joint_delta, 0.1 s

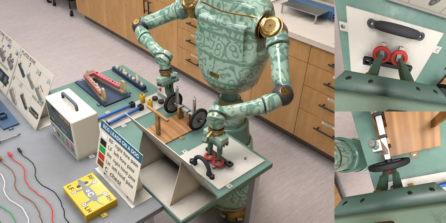R joints 57 53 -91 126 77 -76 14, 308 -155 96, 4 25 -97, 99 -11 1, 13. L joints 45 40 -59 85 85 -99 61, 467 274 51, 0 0 -100, -12 -99 0, 42. Torso joints 410. Base. Camera 1557 1097 1202, -58 -59 -56, -71 71 -2

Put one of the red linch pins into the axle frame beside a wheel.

R500500500501500500501510 B500500500
